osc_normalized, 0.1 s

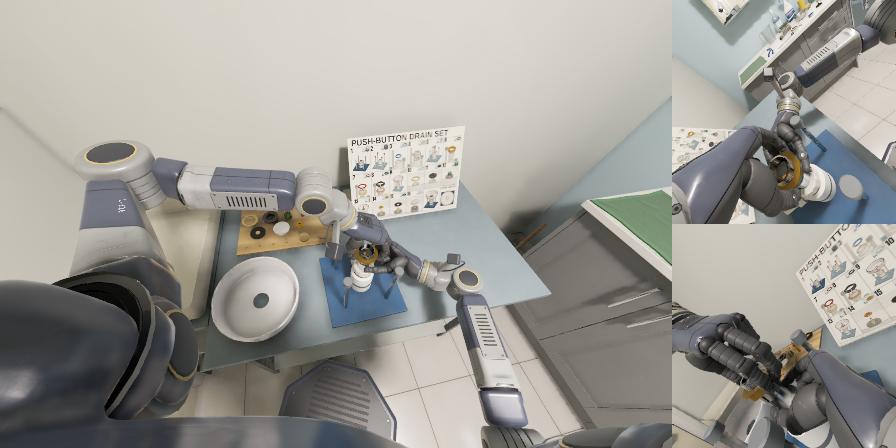R 406 4 138, -41 90 -14, 91 42 0, 15, tips 15 26 125, 15 66 125, 7 45 62, -10 43 56, -22 42 51. L 400 10 182, 0 1 -100, -32 95 1, 46, tips 15 -17 124, 24 -77 125, 6 -79 125, -9 -41 57, -22 -41 52. Base. Head 13 52. Camera 106 17 664, 60 14 -79, 23 -97 0

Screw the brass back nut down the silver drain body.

[0.000, 0.000, 0.000, 0.000, 0.000, 0.000, 1.00, 0.000, 0.000, 0.000, 0.000, 0.000, 0.000, 0.000, 0.000, 0.000, 0.000, 0.000, 0.000, 0.000, 0.000, 0.000, 0.001, 0.004, -0.001, -0.001, -0.007, -0.211, 0.35, 0.000, -0.013, -0.006, 0.002, 0.007, -0.001, 0.000, 0.007, -0.001, 0.000, 0.000, 0.000, 0.000, 0.000, 0.000, 0.000, 0.000, 0.000, 0.000, 0.000]
